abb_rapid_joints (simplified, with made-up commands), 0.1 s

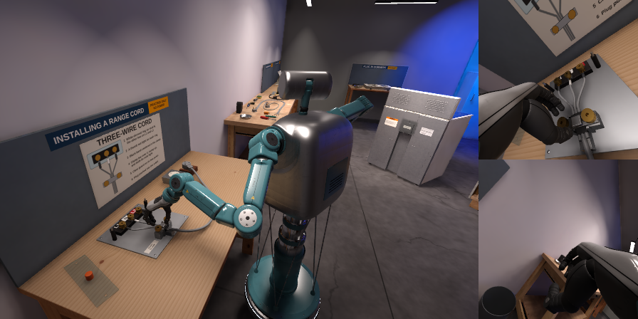R joints 43 109 -93 122 -71 -45 164, 376 -498 132, 65 2 -76, 76 -16 64, 18, tips 17 23 106, 17 70 108, 6 44 75. L joints -38 39 55 120 36 -76 39, 252 610 79, 0 0 -100, -61 -79 0, 35, tips 15 -22 125, 24 -72 126, 7 -71 125. Torso joints 346. Base. Camera -474 868 723, 65 -61 -45, -67 -74 4
T_ROB_R: MoveAbsJ [43.0,108.8,-92.8,121.9,-70.6,-45.2,164.1], v10, fine, tool0;
T_ROB_R: g_MoveTo 18.5;
T_ROB_R: Set_thumb [16.7,23.3,106.2];
T_ROB_R: Set_index [16.8,70.0,107.8];
T_ROB_R: Set_middle [6.4,43.6,74.5];
T_ROB_L: MoveAbsJ [-37.9,39.1,54.6,120.3,36.2,-75.8,38.7], v10, fine, tool0;
T_ROB_L: g_MoveTo 34.6;
T_ROB_L: Set_thumb [15.4,-22.0,124.7];
T_ROB_L: Set_index [24.2,-71.8,125.5];
T_ROB_L: Set_middle [6.5,-71.4,125.1];
Set_torso [346.2];
Set_base [0.0,0.0,0.0];

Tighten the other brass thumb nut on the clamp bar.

T_ROB_R: Set_thumb [16.7,23.5,106.1];
T_ROB_R: Set_index [16.7,69.9,107.8];
T_ROB_R: Set_middle [6.4,43.7,74.6];
T_ROB_L: MoveAbsJ [-33.7,39.3,51.4,120.6,27.7,-83.9,50.8], v200, fine, tool0;
T_ROB_L: g_MoveTo 34.4;
T_ROB_L: Set_thumb [15.8,-22.2,124.7];
T_ROB_L: Set_middle [6.3,-71.9,124.9];
